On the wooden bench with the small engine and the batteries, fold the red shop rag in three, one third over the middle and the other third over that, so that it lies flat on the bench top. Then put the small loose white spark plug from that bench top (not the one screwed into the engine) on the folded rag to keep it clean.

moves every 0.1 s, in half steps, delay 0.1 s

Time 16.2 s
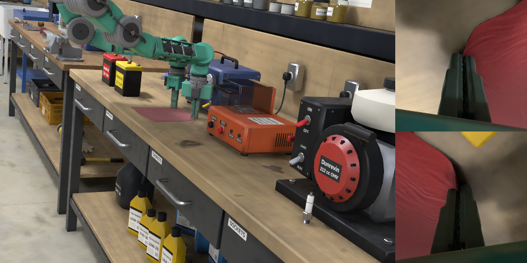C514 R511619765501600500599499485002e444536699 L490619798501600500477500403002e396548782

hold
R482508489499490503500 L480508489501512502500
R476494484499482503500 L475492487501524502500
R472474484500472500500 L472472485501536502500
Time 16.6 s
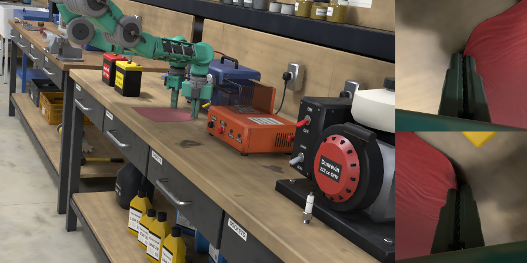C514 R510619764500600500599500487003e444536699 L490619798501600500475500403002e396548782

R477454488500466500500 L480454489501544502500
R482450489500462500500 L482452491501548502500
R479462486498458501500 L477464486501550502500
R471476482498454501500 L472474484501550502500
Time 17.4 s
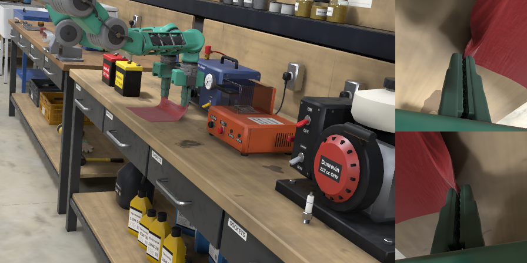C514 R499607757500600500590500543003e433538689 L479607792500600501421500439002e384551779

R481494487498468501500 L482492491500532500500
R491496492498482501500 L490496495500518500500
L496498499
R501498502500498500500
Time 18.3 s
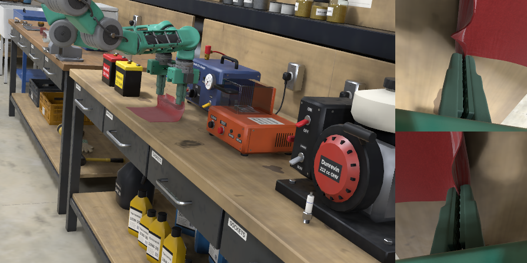C514 R496606755500600499580501560003e431538687 L475606790500600500411500455002e382551779

R491506490502480499500 L491508492500524500500
R485510486502468499500 L486510488500536500500
R482512483500460500500 L483512484500542500500
R481514481500456500500 L483512484500548500500
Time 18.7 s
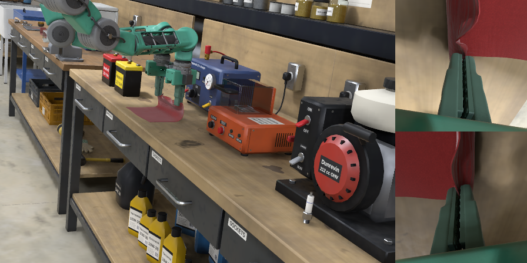C514 R494607754500600500570500572003e429539685 L473607788500600500404500472002e380552778

R481514481500456500500 L483514484500548500500
R484514482500456500500 L483516486500548500500
R485516484500458500500 L483518486500546500500
R483526484500464500500 L483526486500540500500
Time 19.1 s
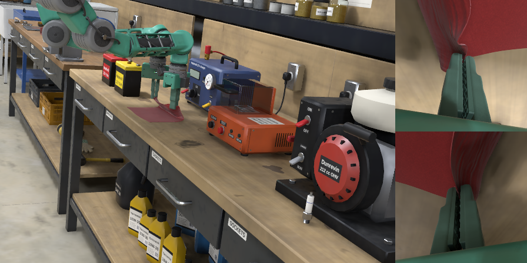C514 R491610750500600500545500589003e426540682 L470610785500600500400500504002e376552777

R480540483500472500500 L479538488500530500500
R483542486500480500500 L482540491500520500500
R489534491500486500511 L487534493500514500512
R496518495 L495520497
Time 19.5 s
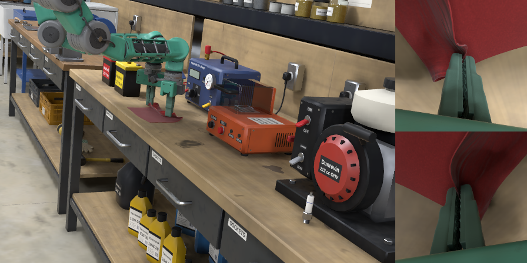C514 R487617747500600501528500596003e423541679 L467617783500600500403500524002e373553777

hold
hold
hold
hold
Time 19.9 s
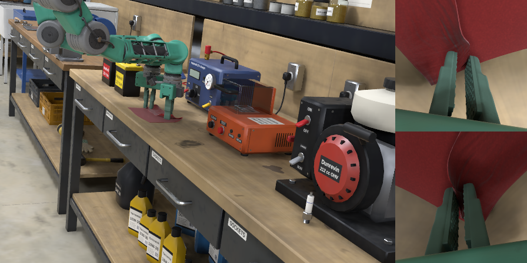C514 R487618747500600500526500597013e423541678 L466618782500600500403500526014e372553777

R500500500500500500512 L500500500500500500512
R499496498 L496496501
R498490494500500500514 L492492502500500500514
R496488487 L487488504
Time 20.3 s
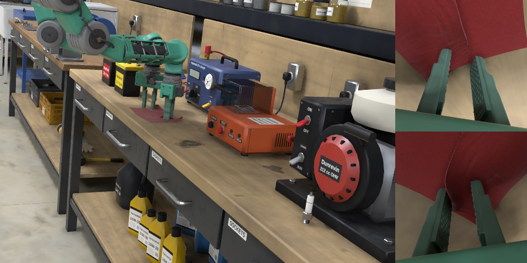C514 R487617746500600500526500597032e422541678 L465618783500600500403500526031e371553777

R494486481500500500515 L483486505500500500516
R494484479 L480484504
R494480481 L480480504
R498470486 L485470505
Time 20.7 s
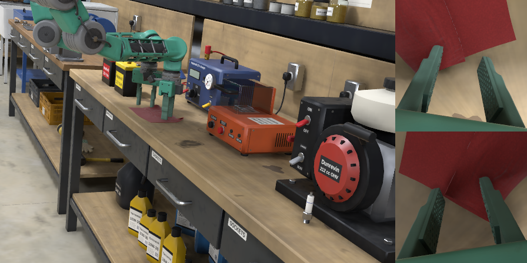C514 R486615743500600501526500597047e420541676 L462615784500600500403500526047e368553777

R495462489 L488462502
R476462484e478484477 L473464487e497498499
R452472473 L455472470
R442480470 L445480465
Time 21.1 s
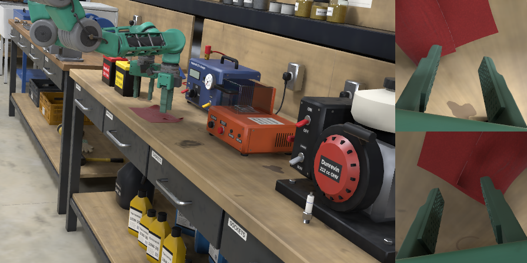C514 R481607739500600501526499597047e415538671 L457607782500600501403500526047e363553776

R452484475 L453484470
R476490489 L477490486
hold
L500500500
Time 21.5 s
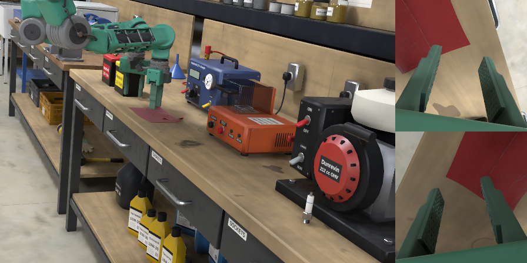C514 R475605736500600501526499597047e411538666 L451605778500600501403500526047e357553776

hold
hold
R499518498500502500500 L501516497500502500500
R499536496500504500500 L506534498
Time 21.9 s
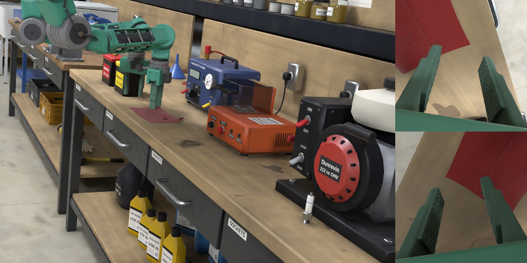C514 R475605736500600500526500597047e411538666 L451605778500600500403500526047e357553776

R498552492498504501500 L508552498500504500500
R500556494499504498500 L508556498498506501500
R501552496 L504550499
R499540498500502500500 L502538499
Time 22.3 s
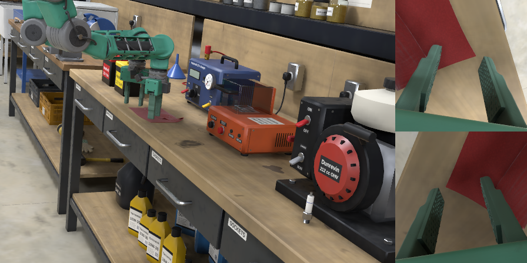C514 R475615735500600500529500596047e411540666 L452615777499600500404500529047e358553776

R500522500 L500522500
hold
hold
hold
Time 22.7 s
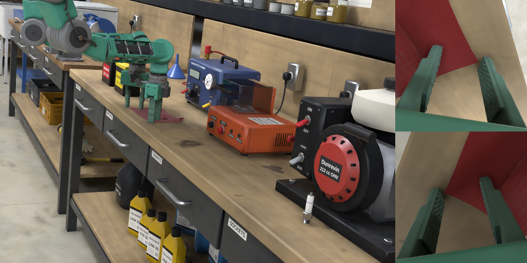C514 R475618735500600501529499596045e411540666 L453618777501600499404501529046e358553776

hold
R496514495496500501496 L494514500501500504495
L496514499
R497514497496500501490 L497516499501500504490
R497516499 L499516498
R499516503498500501484 L496514499501500504490
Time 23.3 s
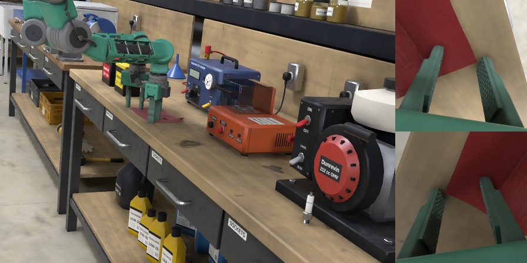C514 R476618735501600501529499596044e411541666 L454618777501600500404501529036e358553776

R496516501 L496516499
R496514499496500501490 L497516497501500504493
R496516499 L497516497
R496516499496500501492 L497516497501500504493
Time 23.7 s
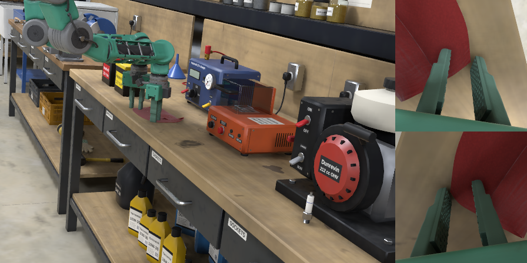C514 R476619737501600501529499596025e412541667 L455619777501600500404501529023e359553776

R496518499 L499518496
R495518497499500503494 L497518497501500502494
R496518499 L497518497
R495518497496500501494 L495516497499500504494
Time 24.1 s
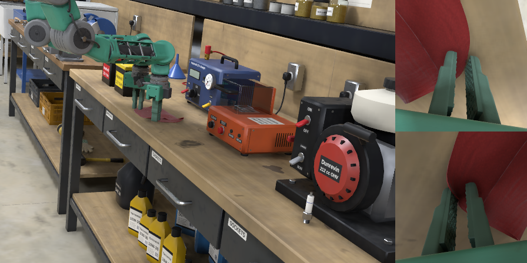C514 R477619739501600501529499596011e413541668 L457619776501600500404501529011e361553776

R496518499496500501495 L497518497499500504495
R496518499 L497516497
R494518502 L499518496
R495520504 L503520495
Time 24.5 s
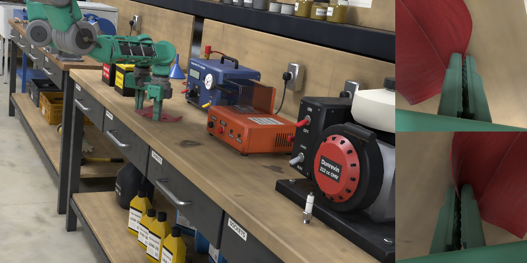C514 R477619740501600501529499596004e414541670 L458619776501600500404501529003e362554776

L501518496
R495518497 L497516499
hold
hold
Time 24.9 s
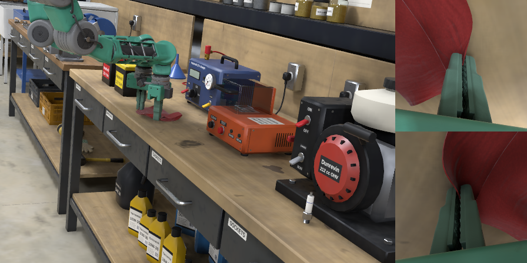C514 R477619741501600500529499596003e415541671 L459619775500600500404501529002e364554776

R494510494498512501500 L494508500501486502500
R494500494499526503500 L494498500501472502500
R496488495499540503500 L495488504501460502500
R501478497499548503495 L499476504501452502495
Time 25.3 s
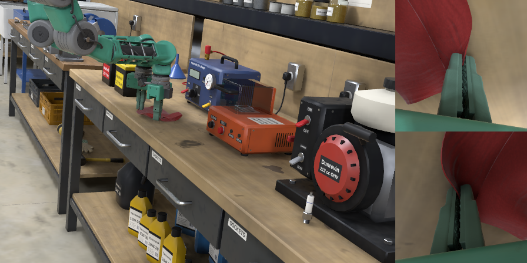C514 R477619741500600500537500593003e415542670 L459619775500600500402500521002e364554776

R509472503500552500500 L509472508500448500500
R513476507500552500500 L513474507500446500500
R512482505500552500500 L511482507501446502500
R513486507498554501500 L511486509501446502500
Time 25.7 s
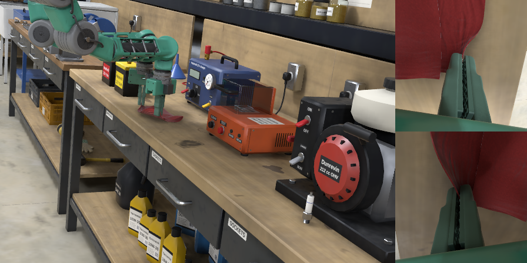C514 R478615741499600500566500575002e416541671 L459615777500600500401500487002e365553776

R515488508500554500500 L516490510500448500500
R518488509500552500500 L516490510500450500500
R514492506500544500500 L515492508500456500500
R513494507500536500500 L511494507500464500500
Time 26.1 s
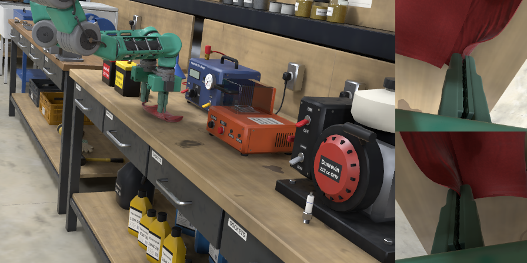C514 R481612742499600500588501547002e417542673 L462612778499600500412499452002e368553776

R507498502500522500500 L508496506500478500500
hold
R500500500
hold
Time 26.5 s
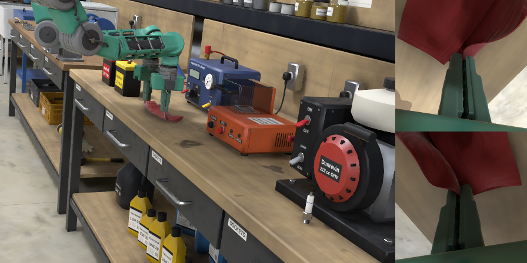C514 R483611743499600500595501531002e419542674 L464611779499600499422499438002e370553777

hold
hold
R505502503500512500500 L504504501502488499500
R510504505500524500500 L508506504502474499500
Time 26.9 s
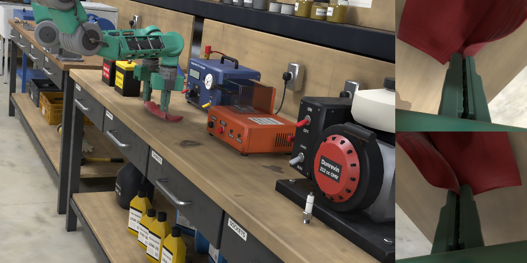C514 R483611743499600500595501531002e419542674 L464611779499600499422499438002e370553777

R515506508500538500500 L513506509502462499500
R517508507500544500500 L516506510500456500500
R517510507499548498500 L518508509499452498500
R518510509499550498500 L517510507499450498500
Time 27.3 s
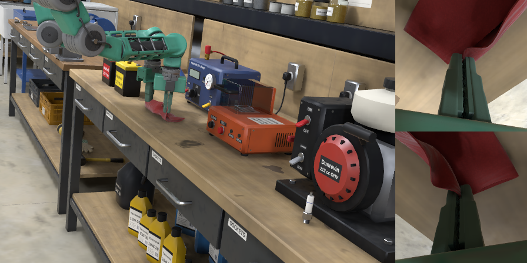C514 R486613745500600500600500500002e421543677 L467613781500600500445500417002e372553777

R518512509500546500500 L516514510502456499500
R520516511500540500500 L516516512500462500500
R519522509500526500500 L518522511500474500500
R517524507500514500512 L516524510500484500512
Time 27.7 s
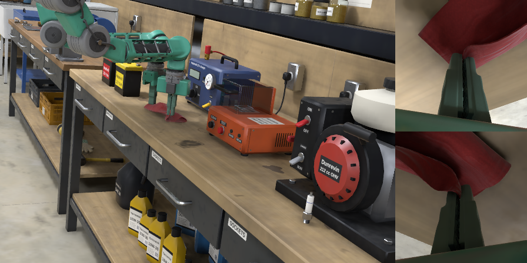C514 R490616747500600500597500474002e424544680 L470616783500600500468500405002e376553777

R511516503500506500500 L510518505
hold
L498502501
hold
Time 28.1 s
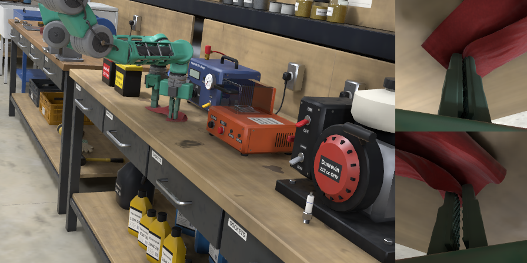C514 R491618747500600500596500471010e425544681 L472618784500600500471500404003e377553777

R500502500
hold
hold
R500498500500500500512 L499502498500500500513
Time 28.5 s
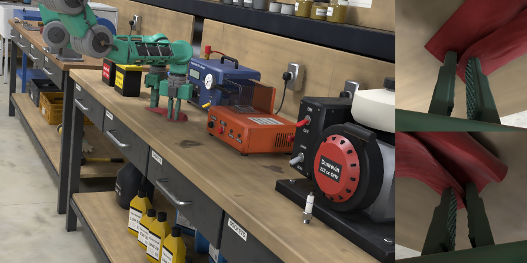C514 R491618747500600500596500471014e425544681 L471618784500600500471500404013e377553777

R502494499 L501498502
R506490498500500500518 L501494504500500500514
R513488494 L502490512
R517486493500500500532 L503488516500500500516
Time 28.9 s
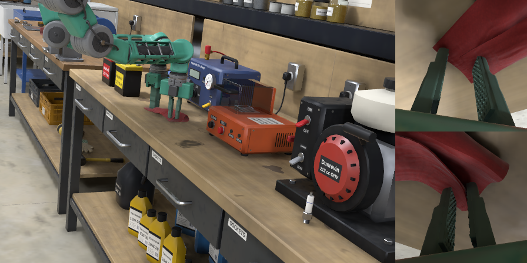C514 R492617747500600500596500471018e425544681 L472617785500600500471500404031e377553777

R521484494 L506482521
R522478495 L509478522
R516470497 L507470517
R508462493 L503462510500502500500
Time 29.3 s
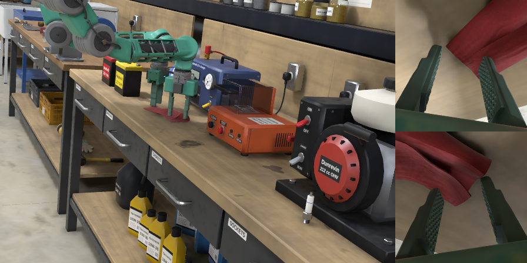C514 R496613746500600500596500471047e427543681 L473613789500600500471500404047e378552778

R498462465500508500500 L492462502500510500500
R492466433500514500500 L485468498500518500500
R486468406500520500500 L479470494500524500500
R485464396500522500500e445490450 L479468494501528502500e489502499
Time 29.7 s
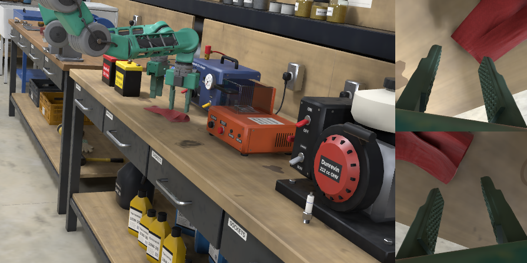C514 R495605734500600500593500464047e421542675 L471605789501600500461500408047e377552778

R485462391500522500500 L480466496501530502500
R485462390498522501500 L480466496500530500500
R485462390498524501500 L476466497500530500500
R483464392498524501500 L476466497500530500500
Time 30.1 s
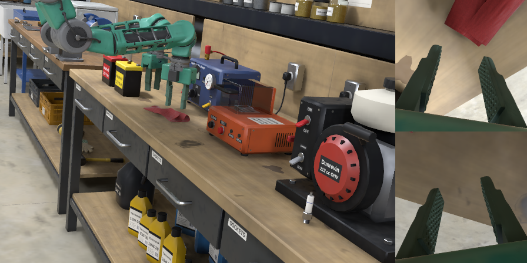C514 R493598715500600501587500451047e412540668 L467599788501600500445500417047e375553778

R485464391498522501500 L478466496500530500500
R485462391498522501500 L480464498500528500500
R485462390498524501500 L479464498501528502500
R487462389498524501500e457494511 L478464496501530502500
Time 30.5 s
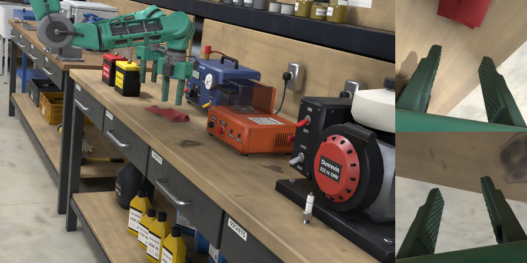C514 R489589691500600500577500436047e399537665 L462591788501600500427500431047e371552777

R485464391500522500500e468504518 L477466494500530500500
R487464395498522501500 L480468496500528500500
R488470414498518501500 L485474498500524500500
R493478435498514501500 L489482499500518500500
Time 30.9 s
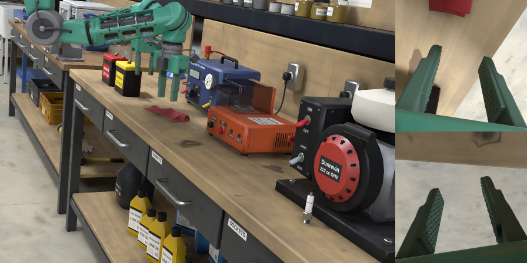C514 R486582671500600501567500426047e393536669 L458585787501600500416500447047e368551777

R495490464 L494490500
hold
hold
hold
hold
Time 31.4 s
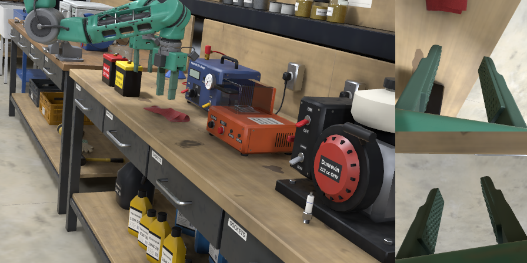C514 R486581667500600500565500424047e393536671 L457583787501600500413500450047e368551777

hold
B501496498
B502490495
B504482491
B506474488
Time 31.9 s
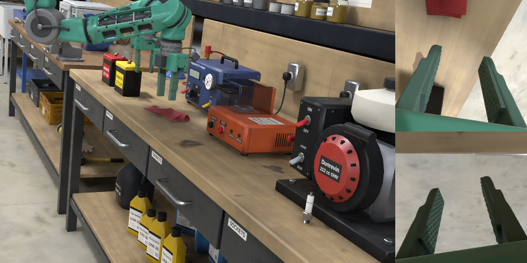C514 R487581664500600500564500423047e394536669 L459583784501600500413500451047e369551775

B507466484
B508460481
B509454478
B511449475
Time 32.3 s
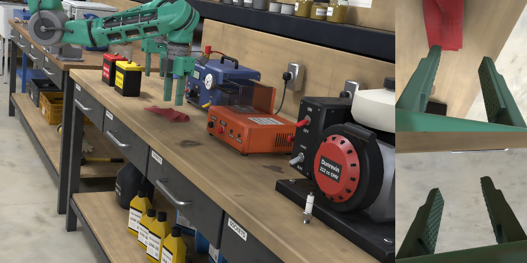C514 R493581646500600500560500420047e400536658 L472583768501600500411500455047e380551765

B512444472
B512440471
B512436469
B513433468
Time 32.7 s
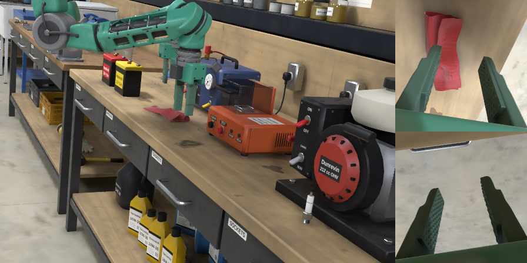C514 R502581613500600500552500415047e411536631 L492583736501600500407500464047e403551740

B514431467
B514430466
B513429466
B513430466
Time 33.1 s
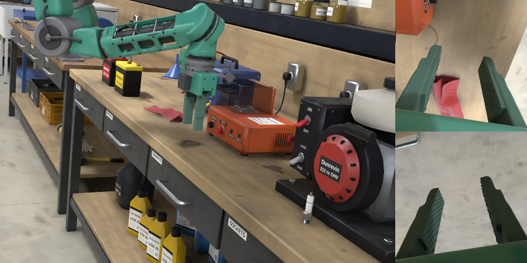C514 R508581577500600500543500410047e419536604 L511583700501600500404500474047e422551713

B513431467
B513434468
B513437469
B512441471
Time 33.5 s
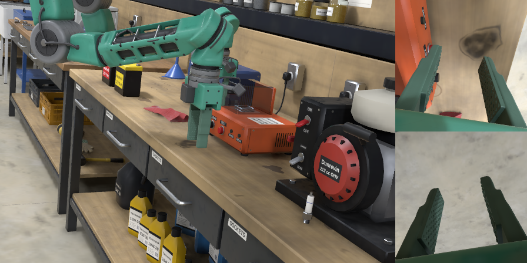C514 R510581541500600500534500406047e424536578 L525583664500600500401500483047e438551686

B511446474
B510450476
B509456478
B508462482
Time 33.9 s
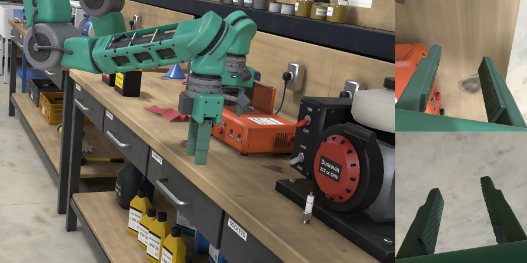C514 R510581517500600500528500404047e426536562 L533583638500600500401500490047e446551669

B506469485
B505477489
B503484492
B502492496
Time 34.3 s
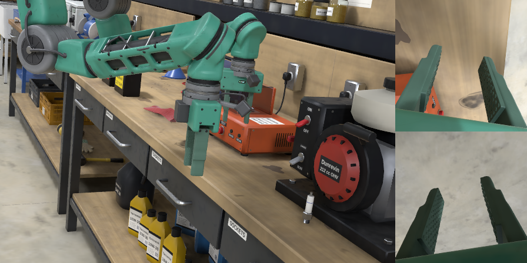C514 R508581502500600500524500403047e427536549 L537583622500600500400500494047e452551655

hold
hold
hold
hold
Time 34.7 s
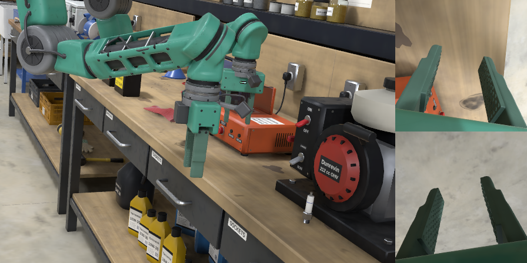C514 R508581501500600500523500403047e427536547 L537583621500600500400500494047e453551653

hold
hold
L496500474508514500493
L494502445519530500500
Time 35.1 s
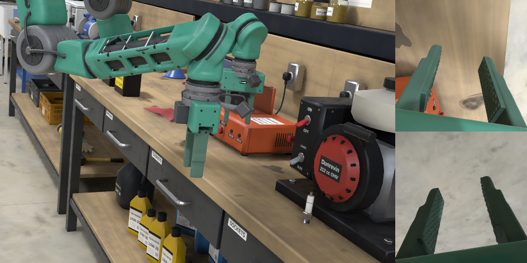C514 R508581501500600500523500403047e427536547 L537583620500600501400501497047e453550652

L491502415527546498500
L490502400532556496500
L491500390533560492500
L496500386534562487500
